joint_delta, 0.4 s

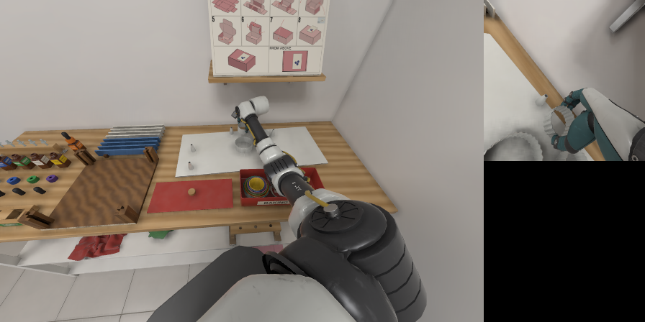R joints 42 31 62 22 -63 -1, 621 -524 76, 9 -7 -99, 96 -24 11, 56, tips 15 11 124, 24 82 125, 6 81 126, -10 40 59, -21 40 54. Torso joints 359. Base. Camera 69 -55 608, 51 -43 -75, -63 -78 2

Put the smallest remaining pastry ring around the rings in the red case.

R438529651520405566486t502519498i499492500m500489498r500501498l500501497 B500500500
